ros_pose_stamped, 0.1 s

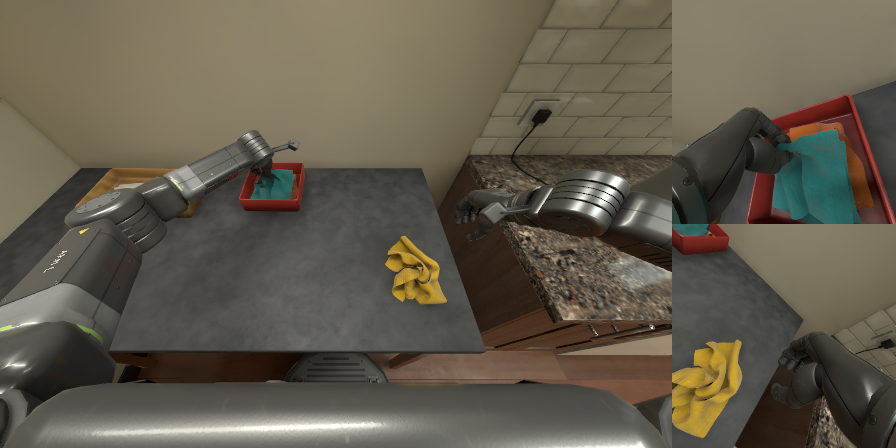R 375 -303 172, 0 0 -100, 99 14 0, 32, tips 15 24 124, 21 70 126, 4 70 126, -13 71 122, -27 73 109. L 673 234 79, 11 5 -99, -92 -37 -11, 0, tips 15 -39 124, 22 -51 126, 6 -51 126, -12 -47 122, -27 -49 109. Base. Head 0 53. Camera 68 -1 593, 60 0 -80, 0 -100 0
right_pose: {position: {x: 0.3748, y: -0.3026, z: 0.1721}, orientation: {x: -0.657, y: -0.754, z: 0.000, w: 0.000}}
right_gripper: {position: 0.0316}
right_thumb: {thumb_x: 0.0148, thumb_y: 0.0236, thumb_z: 0.1241}
right_index: {index_x: 0.0209, index_y: 0.0701, index_z: 0.1256}
right_middle: {middle_x: 0.0039, middle_y: 0.0705, middle_z: 0.1257}
right_ring: {ring_x: -0.0129, ring_y: 0.0706, ring_z: 0.1218}
right_little: {little_x: -0.0274, little_y: 0.0725, little_z: 0.1094}
left_pose: {position: {x: 0.6734, y: 0.2338, z: 0.0788}, orientation: {x: -0.828, y: 0.559, z: -0.031, w: 0.048}}
left_gripper: {position: 0.0000}
left_thumb: {thumb_x: 0.0147, thumb_y: -0.0393, thumb_z: 0.1241}
left_index: {index_x: 0.0222, index_y: -0.0512, index_z: 0.1258}
left_middle: {middle_x: 0.0059, middle_y: -0.0512, middle_z: 0.1258}
left_ring: {ring_x: -0.0124, ring_y: -0.0473, ring_z: 0.1216}
left_little: {little_x: -0.0271, little_y: -0.0488, little_z: 0.1093}
base: {forward: 0.0000, left: 0.0000, turn_left: 0.000}
head: {pan: 0.000, tilt: 0.918}

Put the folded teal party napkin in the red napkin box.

right_pose: {position: {x: 0.3748, y: -0.3026, z: 0.1720}, orientation: {x: -0.657, y: -0.754, z: -0.001, w: 0.000}}
right_thumb: {thumb_x: 0.0147, thumb_y: 0.0232, thumb_z: 0.1244}
right_index: {index_x: 0.0209, index_y: 0.0704, index_z: 0.1258}
right_middle: {middle_x: 0.0040, middle_y: 0.0706, middle_z: 0.1258}
right_ring: {ring_x: -0.0128, ring_y: 0.0706, ring_z: 0.1217}
right_little: {little_x: -0.0274, little_y: 0.0727, little_z: 0.1094}
left_pose: {position: {x: 0.6851, y: 0.2345, z: 0.0692}, orientation: {x: -0.827, y: 0.558, z: -0.039, w: 0.060}}
left_thumb: {thumb_x: 0.0191, thumb_y: -0.0726, thumb_z: 0.1068}
left_index: {index_x: 0.0189, index_y: -0.0322, index_z: 0.1163}
left_middle: {middle_x: 0.0051, middle_y: -0.0401, middle_z: 0.1199}
left_ring: {ring_x: -0.0124, ring_y: -0.0472, ring_z: 0.1216}
left_little: {little_x: -0.0275, little_y: -0.0495, little_z: 0.1092}
base: {forward: 0.0001, left: 0.0000, turn_left: 0.000}
